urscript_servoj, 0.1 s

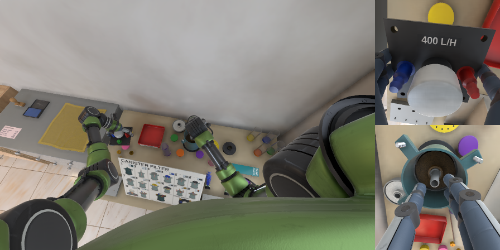R joints -19 -13 113 -20 -65 -149, 436 -137 167, 0 0 -100, -98 17 0, 26, tips 0 -26 157, 12 17 157, -12 17 157. L joints 15 23 61 35 -104 62, 562 286 111, 0 0 -100, -26 -97 0, 113, tips 0 64 146, 12 -66 147, -12 -66 147. Torso joints 759. Base. Head -14 63. Camera 95 -15 984, 44 -11 -89, -25 -97 0
servoj([-0.3263, -0.2199, 1.9709, -0.3484, -1.1342, -2.5925]) # right
rq_move(203) # right
set_thumb([0.000, -0.026, 0.157]) # right
set_index([0.012, 0.017, 0.157]) # right
set_middle([-0.012, 0.017, 0.157]) # right
servoj([0.2587, 0.3953, 1.0709, 0.6080, -1.8099, 1.0907]) # left
rq_move(26) # left
set_thumb([0.000, 0.064, 0.146]) # left
set_index([0.012, -0.066, 0.147]) # left
set_middle([-0.012, -0.066, 0.147]) # left
set_torso([0.759])
set_base([0.000, 0.000, 0.0000])
set_head([-0.2505, 1.0972])

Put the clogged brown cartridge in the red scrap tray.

servoj([-0.3262, -0.2211, 1.9704, -0.3484, -1.1324, -2.5915]) # right
rq_move(192) # right
set_thumb([0.000, -0.032, 0.157]) # right
set_index([0.012, 0.017, 0.156]) # right
set_middle([-0.012, 0.016, 0.156]) # right
servoj([0.2583, 0.3944, 1.0758, 0.6082, -1.8132, 1.0935]) # left
rq_move(57) # left
set_thumb([0.000, 0.020, 0.146]) # left
set_index([0.012, -0.029, 0.149]) # left
set_middle([-0.012, -0.029, 0.149]) # left
set_base([0.000, 0.000, -0.0001])
set_head([-0.2493, 1.0971])
